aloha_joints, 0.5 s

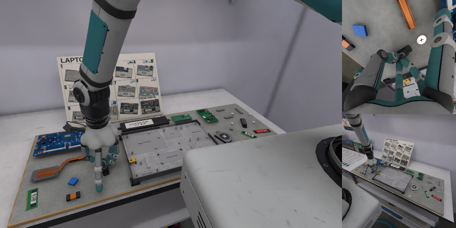R joints -39 54 96 1 29 118, 480 345 35, 0 0 -100, 19 -98 0, 9, tips 0 -13 146, 101 -33 139, 7 11 146, -7 11 146, -101 -33 138. Torso joints 778. Base. Camera -6 292 501, 81 -27 -52, -29 -96 5
[-0.684, 0.945, 1.684, 0.010, 0.510, 2.059, 0.06, 0.000, -0.013, 0.146, 0.101, -0.033, 0.139, 0.007, 0.011, 0.146, -0.007, 0.011, 0.146, -0.101, -0.033, 0.138, 0.778, 0.000, 0.000, 0.000]

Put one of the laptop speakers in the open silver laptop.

[-0.685, 0.909, 1.701, 0.008, 0.530, 2.061, 0.00, 0.000, -0.007, 0.143, 0.092, -0.030, 0.145, 0.004, 0.006, 0.144, -0.003, 0.005, 0.143, -0.091, -0.030, 0.144, 0.778, 0.000, 0.000, 0.000]
